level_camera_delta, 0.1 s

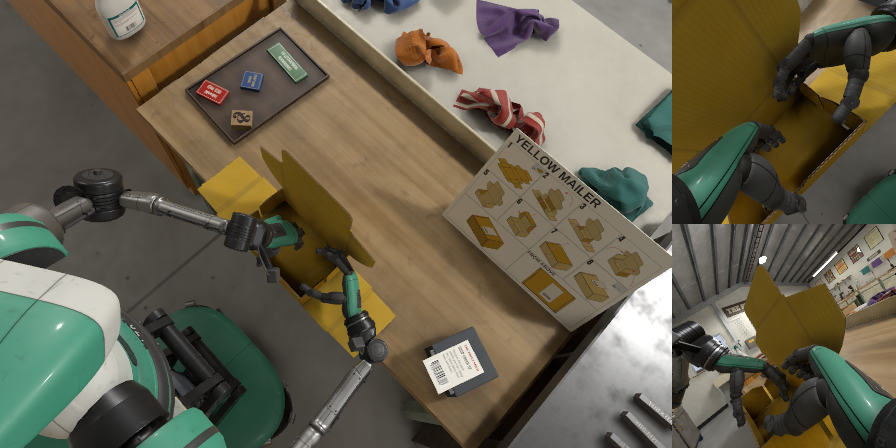R 7 1080 274, -87 17 47, 39 -34 86, 72, tips 16 4 124, 21 91 125, 4 91 125, -12 91 122, -18 84 108. L -76 1119 323, -17 98 -12, -83 -21 -52, 83, tips 15 3 125, 21 -95 125, 4 -96 125, -12 -96 122, -28 -97 106. Base. Camera 1183, 5 94 34, 100 -5 0

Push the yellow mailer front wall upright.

R500514499502499501501t499500500i500500500m500500500r500499500l486501501 L502501502500500500498t499497501i500500500m500500500r500500500l500501500 B500500500
